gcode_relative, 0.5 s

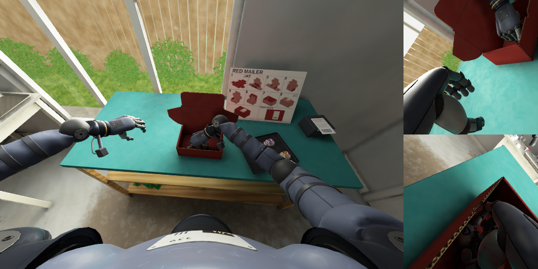R 504 19 805, 3 0 -100, -16 99 0, 29, tips 16 17 108, 17 77 108, 6 45 64, -10 42 57, -22 42 52. L 502 298 955, 31 -3 -95, -61 76 -22, 47, tips 15 -16 125, 21 -78 125, 4 -78 126, -13 -78 121, -27 -80 109. Base. Head 0 53. Camera 125 0 1448, 61 0 -80, 0 -100 0

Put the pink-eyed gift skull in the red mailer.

T1 G91 G1 X-0.6 Y-10.0 Z90.4 A0.1 B0.3 C-1.3 S31.3
T1 M100 (thumb) 0.5 -1.1 0.1
T1 M100 (index) -0.5 1.0 0.0
T1 M100 (middle) 0.0 -0.7 9.0
T1 M100 (ring) 0.3 -1.5 6.4
T1 M100 (little) 0.7 -1.9 5.1
T2 G91 G1 X0.0 Y0.0 Z0.0 A0.0 B0.0 C0.0 S47.1
